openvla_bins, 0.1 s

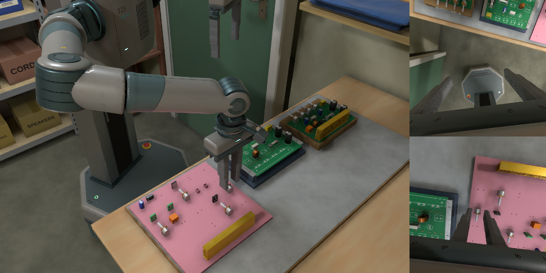R 65 114 946, 3 77 64, -77 42 -48, 29. L 64 -281 1107, 2 77 64, -47 57 -67, 128. Base. Camera 753, -2 -77 -64

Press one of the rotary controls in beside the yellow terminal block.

128 132 131 128 128 128 57 128 128 128 128 128 128 255 128 128 128
